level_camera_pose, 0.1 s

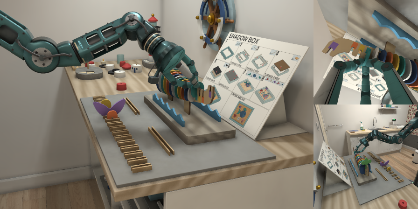R 109 252 957, 67 71 21, -31 1 95, 1, tips 0 -13 152, 5 3 151, -6 3 150. Base. Camera 406, 0 32 95, 100 0 0
R527563489567571521469501595001t500500500i500500500m500500500 B500500500

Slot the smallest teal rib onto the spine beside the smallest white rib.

R527563489567571521469501595012t499520488i485485487m520489485
